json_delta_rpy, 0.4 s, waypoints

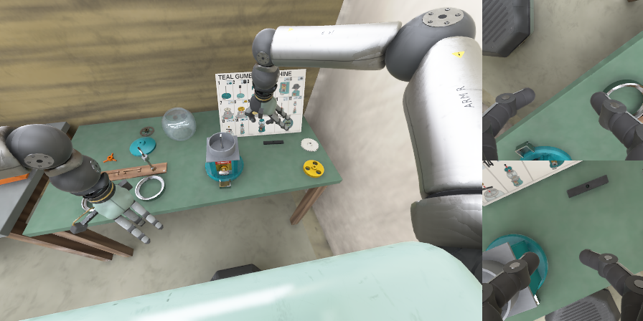R 662 -189 251, 28 -11 -95, -38 -92 0, 39, tips 0 -33 145, 23 100 132, 0 24 146, -23 100 131. L 377 280 189, 0 0 -100, 69 72 0, 55, tips 0 38 145, 23 -103 129, 0 -35 146, -23 -102 129. Base. Camera 126 -12 727, 59 -10 -80, -17 -99 0

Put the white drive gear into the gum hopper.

{"right": {"position": {"x": 0.2, "y": 0.3, "z": 0.5}, "thumb": {"thumb_x": 0.0, "thumb_y": 2.9, "thumb_z": 0.2}, "index": {"index_x": 0.0, "index_y": 4.0, "index_z": -4.0}, "middle": {"middle_x": 0.0, "middle_y": 2.3, "middle_z": 0.4}, "ring": {"ring_x": 0.0, "ring_y": 2.7, "ring_z": -2.3}}, "left": {"thumb": {"thumb_x": 0.0, "thumb_y": -0.1, "thumb_z": 0.1}, "index": {"index_x": 0.0, "index_y": 0.6, "index_z": 0.4}, "middle": {"middle_x": 0.0, "middle_y": 0.3, "middle_z": -0.5}, "ring": {"ring_x": 0.0, "ring_y": 0.1, "ring_z": 0.1}}, "base": {"forward": 17.6, "left": 8.0, "turn_left": -2.0}}
